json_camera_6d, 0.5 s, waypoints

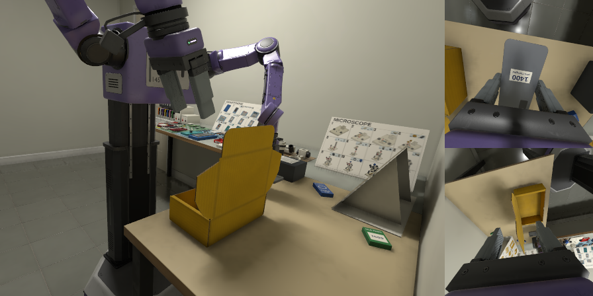R -56 -75 417, 21 83 52, -71 -24 66, 70. L 151 90 860, -9 97 25, 69 -12 71, 71. Base. Camera 1106, 9 -96 -25
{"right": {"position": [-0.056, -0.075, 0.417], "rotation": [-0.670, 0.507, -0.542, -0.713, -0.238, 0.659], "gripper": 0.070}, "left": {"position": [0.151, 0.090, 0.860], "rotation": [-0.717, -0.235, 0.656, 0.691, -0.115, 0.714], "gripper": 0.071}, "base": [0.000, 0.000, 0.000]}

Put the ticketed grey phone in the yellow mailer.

{"right": {"position": [-0.056, -0.075, 0.417], "rotation": [-0.670, 0.507, -0.542, -0.713, -0.237, 0.659], "gripper": 0.070}, "left": {"position": [0.132, 0.074, 0.824], "rotation": [-0.199, -0.261, 0.945, 0.976, 0.039, 0.216], "gripper": 0.061}, "base": [0.000, 0.000, 0.000]}
